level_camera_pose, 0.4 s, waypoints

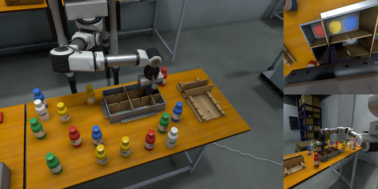R 83 763 713, 0 100 0, -94 0 -34, 2. Base. Camera 824, 5 73 68, 100 -6 0
R521691428500600500406500466002 B500500500

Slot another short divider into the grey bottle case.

R521692428500600500406500466020
